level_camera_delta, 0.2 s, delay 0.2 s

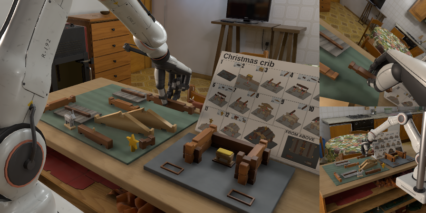R 37 419 1052, 0 100 1, 61 -1 79, 16, tips 21 47 176, 34 84 178, 9 84 178, -14 57 87, -30 57 78. Base. Camera 502, 0 39 92, 100 -1 0

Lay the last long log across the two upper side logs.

R530457419499499501485t501509498i499494498m500496498r499502494l500502496 B500500500
